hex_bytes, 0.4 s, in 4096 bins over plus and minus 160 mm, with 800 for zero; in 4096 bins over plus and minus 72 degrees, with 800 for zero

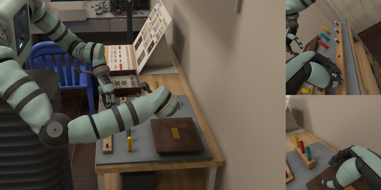R 73 574 925, -32 77 56, 87 0 50, 31, tips 13 18 105, 20 61 105, 5 61 106. L -135 623 1047, 0 100 0, -58 0 82, 8, tips 13 -29 105, 20 -50 106, 5 -49 106. Base. Camera 661, 0 48 88, 100 0 0

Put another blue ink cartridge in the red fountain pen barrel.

8008008008008008009E1800800800800800800800800800800800800800800800FB28027E27F28008107F18008097F2800800800
